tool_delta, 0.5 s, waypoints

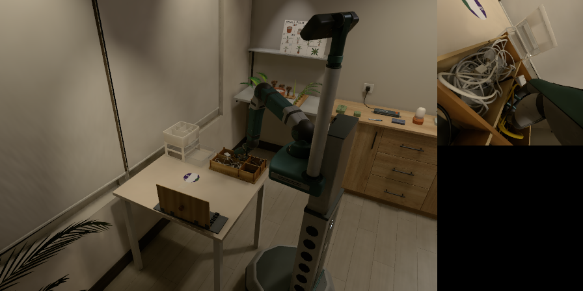R 152 1111 1689, 21 95 23, -79 3 61, 0, tips 16 43 123, 24 52 125, 6 53 124. Base. Camera 1151, 0 51 86, 100 0 0

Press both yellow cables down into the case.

R497497491500500500526t498482502i499515500m500512501 B500500500
